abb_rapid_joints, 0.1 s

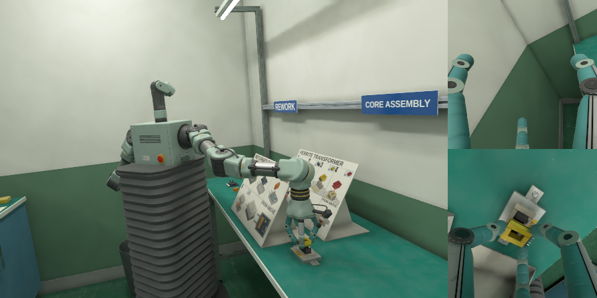R joints 106 134 -95 50 -137 107 -77, -184 -776 53, 0 1 -100, -75 66 0, 35, tips 0 -34 146, 18 11 146, -19 12 147. L joints -7 39 27 144 -142 59 -103, 447 315 272, 94 -33 -7, -33 -94 -5, 142, tips 0 82 147, 71 -41 147, -71 -41 147. Torso joints 351. Base. Camera -1048 -1073 520, 82 54 -16, 54 -84 -9
T_ROB_R: MoveAbsJ [106.2,134.4,-94.8,49.6,-136.9,107.2,-77.0], vmax, fine, tool0;
T_ROB_R: g_MoveTo 35.3;
T_ROB_R: Set_thumb [0.0,-33.6,145.8];
T_ROB_R: Set_index [17.6,11.1,146.2];
T_ROB_R: Set_middle [-19.4,11.5,146.8];
T_ROB_L: MoveAbsJ [-7.5,38.8,26.9,143.9,-141.8,59.0,-102.8], vmax, fine, tool0;
T_ROB_L: g_MoveTo 142.1;
T_ROB_L: Set_thumb [0.0,82.0,146.6];
T_ROB_L: Set_index [71.1,-41.1,146.5];
T_ROB_L: Set_middle [-71.1,-41.1,146.5];
Set_torso [351.0];
Set_base [0.0,0.0,0.0];

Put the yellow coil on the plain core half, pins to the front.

T_ROB_R: MoveAbsJ [107.1,134.7,-95.3,50.1,-137.3,106.4,-76.2], vmax, fine, tool0;
T_ROB_R: g_MoveTo 20.3;
T_ROB_R: Set_thumb [1.0,-27.9,144.1];
T_ROB_R: Set_index [5.2,6.1,140.5];
T_ROB_R: Set_middle [-7.6,8.0,141.9];
Set_base [-0.1,0.0,0.0];
